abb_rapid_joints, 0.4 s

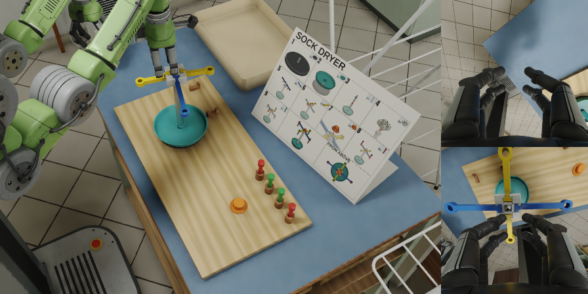R joints -29 -3 91 28 114 154 -113, 477 20 296, 1 0 -100, -25 -97 0, 25, tips 18 -21 147, 18 21 147, -18 20 147, -18 -20 147. L joints 30 -25 60 78 119 149 -127, 382 375 152, 0 0 -100, 82 -58 0, 31, tips 19 24 147, 18 -24 147, -18 -24 147, -18 24 147. Torso joints 841. Base. Camera 190 -810 1108, 29 53 -80, 88 -47 0
T_ROB_R: MoveAbsJ [-28.6,-3.5,90.9,28.3,114.4,154.5,-112.8], vmax, fine, tool0;
T_ROB_R: g_MoveTo 25.4;
T_ROB_R: Set_thumb [18.3,-20.8,147.0];
T_ROB_R: Set_index [18.4,20.6,147.3];
T_ROB_R: Set_middle [-18.4,20.4,147.0];
T_ROB_R: Set_ring [-18.4,-20.4,146.9];
T_ROB_L: MoveAbsJ [30.3,-25.1,60.3,77.7,119.0,149.0,-126.5], vmax, fine, tool0;
T_ROB_L: g_MoveTo 31.5;
T_ROB_L: Set_thumb [18.5,23.7,146.6];
T_ROB_L: Set_index [18.4,-23.8,146.5];
T_ROB_L: Set_middle [-18.4,-24.3,146.8];
T_ROB_L: Set_ring [-18.4,23.6,146.6];
Set_torso [841.3];
Set_base [0.0,0.0,0.0];

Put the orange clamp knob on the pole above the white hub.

T_ROB_R: MoveAbsJ [-16.2,12.4,77.8,22.9,119.8,147.8,-119.1], vmax, fine, tool0;
T_ROB_R: g_MoveTo 26.5;
T_ROB_R: Set_thumb [18.3,-21.2,147.0];
T_ROB_R: Set_index [18.4,21.5,147.3];
T_ROB_R: Set_middle [-18.4,21.6,147.0];
T_ROB_R: Set_ring [-18.4,-21.1,146.9];
T_ROB_L: MoveAbsJ [30.4,-25.2,60.4,77.9,119.0,149.0,-126.6], vmax, fine, tool0;
T_ROB_L: g_MoveTo 31.1;
T_ROB_L: Set_thumb [18.5,23.0,146.6];
T_ROB_L: Set_index [18.4,-23.3,146.5];
T_ROB_L: Set_middle [-18.4,-24.8,147.6];
T_ROB_L: Set_ring [-18.4,24.0,147.4];
